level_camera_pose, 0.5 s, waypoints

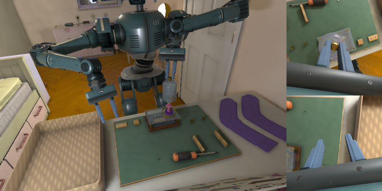R -161 407 481, 26 87 -42, -87 1 -50, 44. L 98 323 638, -14 86 -48, -96 0 28, 15. Base. Camera 590, -4 55 84, 100 7 0
R460602370526587458413501450044 L524581409486586452404500528015 B500500500

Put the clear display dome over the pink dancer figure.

L524592410486586452404500529006
